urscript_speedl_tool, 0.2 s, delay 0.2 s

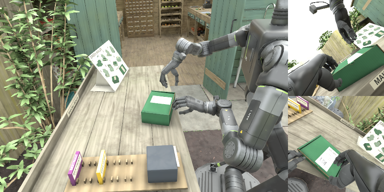R 125 504 962, 17 98 -13, -98 18 8, 41, tips 16 16 124, 21 72 125, 4 73 125, -12 72 121, -27 74 109. L 150 580 825, -73 64 23, 61 77 -19, 40, tips 15 -22 124, 21 -77 125, 4 -76 126, -12 -73 121, -28 -74 110. Base. Camera 1519, -3 51 86, 100 5 0

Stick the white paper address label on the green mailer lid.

speedl(in_tool([-0.228, 0.004, -0.055, -0.42, 0.09, 0.00]), a=5) # right
rq_move(160) # right
set_thumb([0.000, 0.000, 0.000]) # right
set_index([0.000, 0.000, 0.000]) # right
set_middle([0.000, 0.000, 0.000]) # right
set_ring([0.000, 0.000, 0.000]) # right
set_little([0.000, 0.000, 0.000]) # right
speedl(in_tool([-0.205, -0.121, 0.003, -0.35, 0.30, 0.07]), a=5) # left
rq_move(161) # left
set_thumb([0.000, 0.000, 0.000]) # left
set_index([0.000, 0.000, 0.000]) # left
set_middle([0.000, 0.000, 0.000]) # left
set_ring([0.000, 0.000, 0.000]) # left
set_little([0.000, 0.000, 0.000]) # left
set_base([0.000, 0.000, 0.00])
